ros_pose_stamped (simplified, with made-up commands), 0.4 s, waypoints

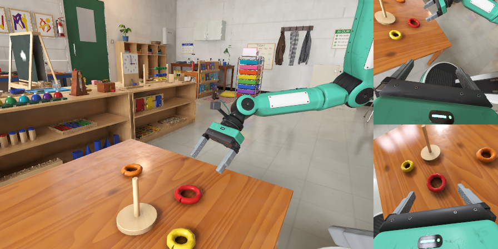R 457 -333 634, 64 30 -71, 41 -91 -2, 110. L 357 65 752, -9 -79 -60, -96 -9 26, 110. Camera 636 231 931, -19 -94 -30, -98 19 3
right_pose: {position: {x: 0.4570, y: -0.3328, z: 0.6339}, orientation: {x: -0.904, y: -0.191, z: -0.372, w: 0.089}}
right_gripper: {position: 0.1100}
left_pose: {position: {x: 0.3574, y: 0.0648, z: 0.7520}, orientation: {x: 0.698, y: -0.561, z: 0.235, w: 0.378}}
left_gripper: {position: 0.1100}

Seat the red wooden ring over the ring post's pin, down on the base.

right_pose: {position: {x: 0.5039, y: -0.3098, z: 0.5835}, orientation: {x: -0.924, y: -0.109, z: -0.363, w: 0.049}}
left_pose: {position: {x: 0.3570, y: 0.0649, z: 0.7520}, orientation: {x: 0.698, y: -0.561, z: 0.236, w: 0.378}}
